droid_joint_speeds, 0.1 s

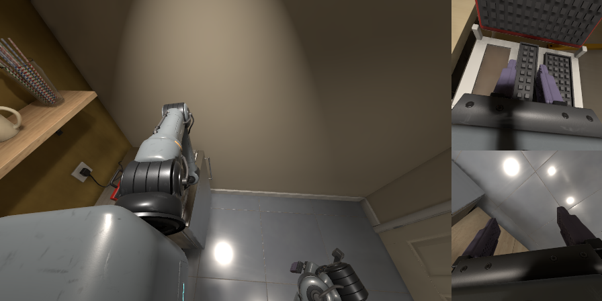R joints 23 -9 -43 85 35 -110 140, 461 43 172, 0 4 -100, 76 -64 -3, 94. L joints -5 83 -82 111 -65 -23 109, -182 485 101, -80 14 -58, 18 98 0, 35. Torso joints 599. Base. Head 83 50. Camera 169 77 878, 8 64 -76, 99 -12 0

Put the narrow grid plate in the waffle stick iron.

[0.00, 0.00, 0.00, 0.00, 0.00, 0.00, 0.00, 0.00, 0.03, -0.04, -0.03, -0.04, 0.00, 0.00, 0.00, 0.73, 0.000, 0.000, 0.000, 0.00, 0.00, 0.00]
